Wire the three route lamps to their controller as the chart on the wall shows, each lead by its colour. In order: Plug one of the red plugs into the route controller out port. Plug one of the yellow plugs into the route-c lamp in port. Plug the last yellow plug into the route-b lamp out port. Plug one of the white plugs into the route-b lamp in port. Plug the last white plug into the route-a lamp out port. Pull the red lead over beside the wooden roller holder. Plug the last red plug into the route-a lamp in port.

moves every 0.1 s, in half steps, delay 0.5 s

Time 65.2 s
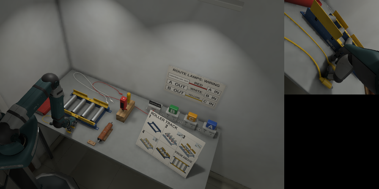C547 R390870490506600498536500593011t517528606i518565607m507543574e383730471

Ri501495500
Rt500502500i500495500
Rt500499499i500500499
Rt501502498i501498498m500500498
Rt501504497i501496497m500500497
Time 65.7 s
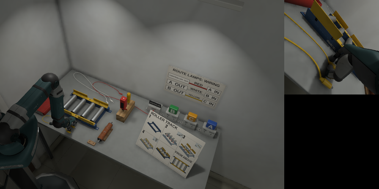C547 R389870490506600498536500593004t517533606i518561608m507543574e383730471

Rm500500497
Rt500505499i500495499m500500497
Rm500500497
Ri501495498m500500497
Rt501505498i501495498m500500497
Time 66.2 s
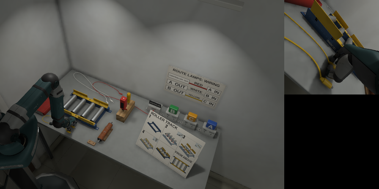C547 R389870490506600498536500593002t517533606i519557607m507543574e383730471

R500502500m500500497
hold
Rm500500497
hold
hold
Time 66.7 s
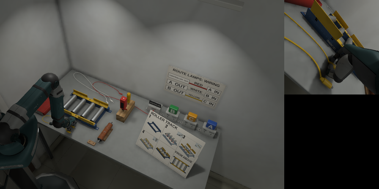C547 R389870490506600498536500593000t517534606i519556608m507543569e383730471

R501492498m500501499
R501482498
R500468500
R500460500
R500462500
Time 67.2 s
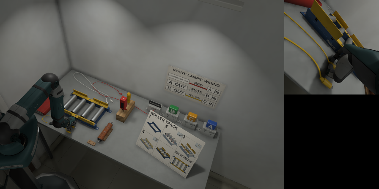C547 R389870490506600498536500593000t518534606i519556608m507543564e383730471

R500472500
R500484500
hold
hold
hold
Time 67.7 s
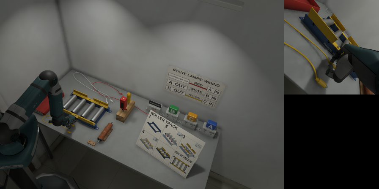C547 R389863490506600498536500593001t518534606i519556608m507544563e383724470

R499478497t501508497i502493496m500501499
R498454496t501508496i502492495
R497428494t501509496i501491495
R496410491497500501500
R496396491
R496390491496500502500
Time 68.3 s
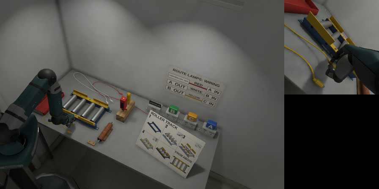C547 R389860490506600497536500593001t518534606i519556608m507544563e382720469

R496388491494500503500
R498388492494500503500
R499388495494500503500
R499386495493500505500
R499386495491500504500
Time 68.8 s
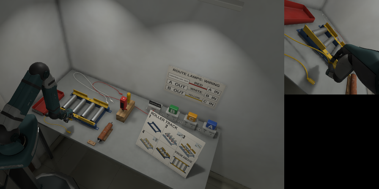C547 R389841488506600497536501593000t518535606i519556608m507545562e378700459

R499386495491500504500
R500386496490502506500
R499386497490502506500
R499386497490500506500
R499386497490500506500
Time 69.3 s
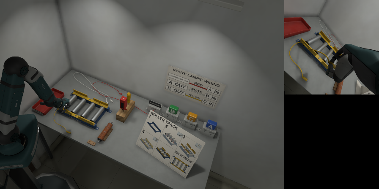C547 R388811486503600492536507593000t518535606i519556608m507545562e366674435

R499386497490500506500
R499386497490500506500
R498386499490500506500
R498386499490500506500
R497386501490498506500
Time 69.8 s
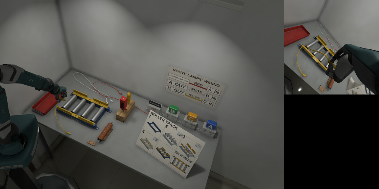C547 R387782484499599484536515592000t518535606i519556608m507545562e353663408

R495386501490498506500
R492386502490498506500
R486388504490496506500
R480390507490494506500
R470392512490490506500
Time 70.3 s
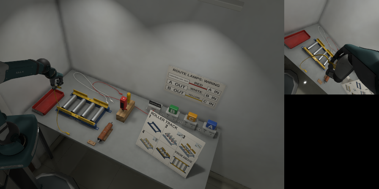C547 R386752483495597476535524590000t518535606i519556608m507545562e346662394

R449406519491484504500
R429422526494478503500
R409442533495472501500
R399462538496470502500
R399480538497470501500
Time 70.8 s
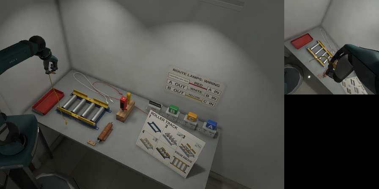C547 R383722483492594468531533589000t518535606i519556608m507545562e345663392

R406490533497474501500
R427496527499480502500
R447500520500486500500
R469500510
hold
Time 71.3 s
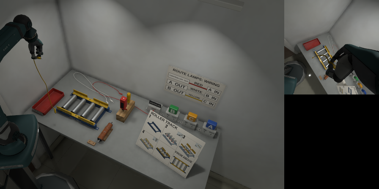C547 R363703490499592461509539592000t518535606i519556608m507545562e347662398

R495500501
hold
hold
hold
hold
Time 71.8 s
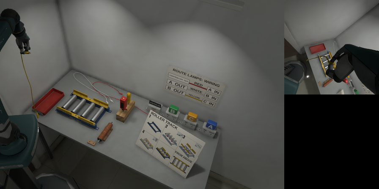C547 R350702494505592461496539592000t518535606i519556608m507545562e347663402

hold
hold
hold
hold
hold
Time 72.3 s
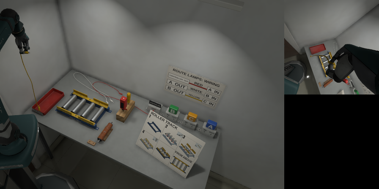C547 R349702495504592461496539592000t518535606i519556608m507545562e347663402

hold
hold
hold
hold
hold
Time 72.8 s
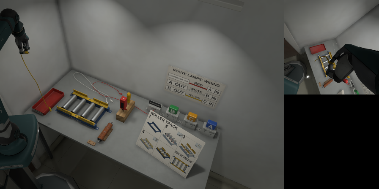C547 R349702495504592461496539592000t518535606i519556608m507545562e347663402

hold
Rt501508497
hold
hold
hold
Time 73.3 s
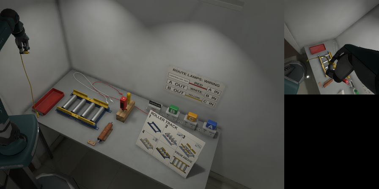C547 R349702495504592461496539592000t518535606i519556608m507545562e347663402

hold
hold
hold
hold
hold
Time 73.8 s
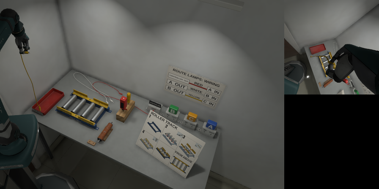C547 R349702495504592461496539592000t518535606i519556608m507545562e347663402

hold
hold
hold
hold
hold
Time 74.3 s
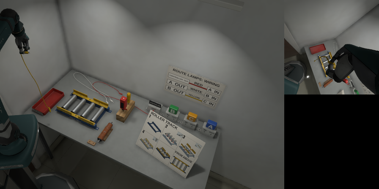C547 R349702495504592461496539592000t518535606i519556608m507545562e347663402

hold
hold
hold
hold
hold
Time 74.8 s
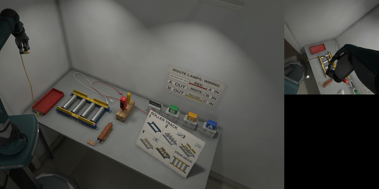C547 R349702495504592461496539592000t518535606i519556608m507545562e347663402

hold
hold
hold
hold
hold
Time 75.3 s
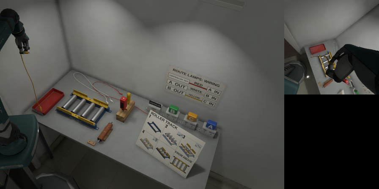C547 R349702495504592461496539592000t518535606i519556608m507545562e347663402

hold
hold
hold
hold
hold
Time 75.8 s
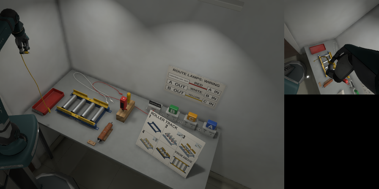C547 R349702495504592461496539592000t518535606i519556608m507545562e347663402

Ri502490494
hold
hold
hold
hold
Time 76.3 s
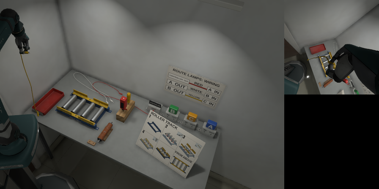C547 R349702495504592461496539592000t518535606i519556608m507545562e347663402

hold
B505500497
B515500491
B528500484
B540499477
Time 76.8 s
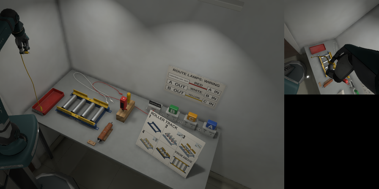C547 R349702495504592461496539592001t518535606i519556608m507545562e347663402

R507500499 B550499471
B558498467
B563498465
B566498463
B566498463
